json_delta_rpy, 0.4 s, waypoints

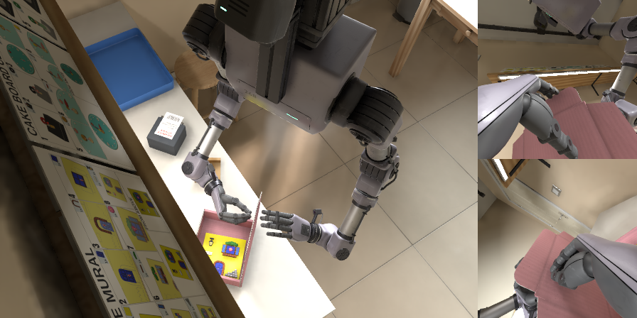R 186 14 231, -28 96 6, 95 28 -9, 0, tips 14 43 123, 21 53 125, 5 52 125, -11 51 122, -29 52 109. L 171 81 237, 40 -90 -20, -24 10 -97, 96, tips 15 12 123, 26 -104 125, 5 -106 126, -16 -107 122, -40 -102 103. Base. Camera 690 283 1566, -43 -26 -87, -56 83 2

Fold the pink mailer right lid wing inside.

{"right": {"position": {"x": 0.1, "y": -0.1, "z": 0.0}, "thumb": {"thumb_x": 0.9, "thumb_y": 3.7, "thumb_z": -1.1}, "index": {"index_x": 0.0, "index_y": -2.6, "index_z": -0.6}, "middle": {"middle_x": 0.0, "middle_y": -1.1, "middle_z": -0.9}, "ring": {"ring_x": -0.5, "ring_y": 0.7, "ring_z": 0.0}, "little": {"little_x": 0.0, "little_y": 0.2, "little_z": 0.0}}, "left": {"position": {"x": 6.2, "y": -16.4, "z": -1.7}, "rotation": {"roll": -3.5, "pitch": -1.5, "yaw": 0.5}, "thumb": {"thumb_x": 0.2, "thumb_y": -0.3, "thumb_z": 0.7}, "index": {"index_x": 0.5, "index_y": -2.0, "index_z": -0.3}, "middle": {"middle_x": 0.0, "middle_y": 0.5, "middle_z": -0.1}, "ring": {"ring_x": 0.2, "ring_y": 0.0, "ring_z": 0.0}, "little": {"little_x": 0.2, "little_y": 0.3, "little_z": 0.5}}, "base": {"forward": -0.2, "left": -0.2, "turn_left": 0.0}}
